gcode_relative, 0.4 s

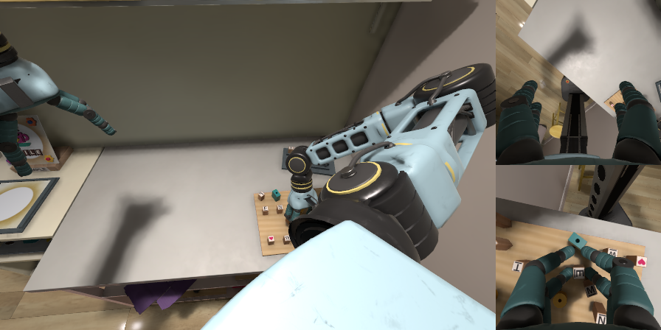R 152 -370 869, -41 23 -88, 49 87 0, 8, tips 19 -13 131, 19 11 130, -19 17 131, -19 -15 131. L 514 -31 1225, 0 0 -100, 0 -100 0, 112, tips 19 66 131, 19 -66 131, -19 -66 131, -19 66 131. Base. Camera 106 -60 1459, 44 -48 -76, -74 -68 0

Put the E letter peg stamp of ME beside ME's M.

T1 G91 G1 X27.0 Y-30.2 Z22.8 A0.4 B-0.1 C-16.7 S12.6
T1 M100 (middle) 0.0 -1.1 0.1
T2 G91 G1 X-0.3 Y0.3 Z0.2
